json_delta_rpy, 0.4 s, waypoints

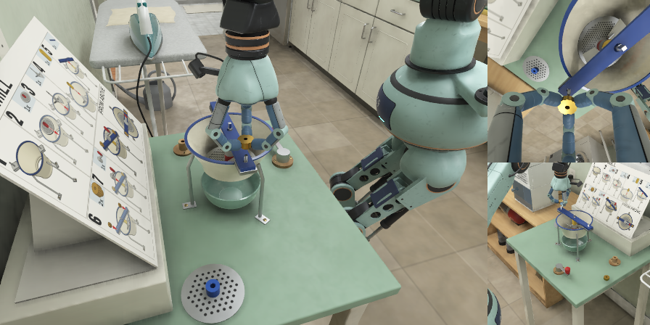R 424 471 955, -3 7 -100, -80 -59 -2, 19, tips 0 -20 132, 14 8 131, -15 8 131. Camera 392 900 1263, 7 -78 -62, -99 -10 2

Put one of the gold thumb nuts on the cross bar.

{"arm": {"position": {"x": 1.0, "y": 1.7, "z": -6.3}, "rotation": {"roll": 0.4, "pitch": -0.3, "yaw": -0.3}, "grip": 0.03, "thumb": {"thumb_x": 0.0, "thumb_y": 6.0, "thumb_z": -3.8}, "index": {"index_x": -8.4, "index_y": -5.4, "index_z": -5.8}, "middle": {"middle_x": 8.8, "middle_y": -5.0, "middle_z": -5.3}}}
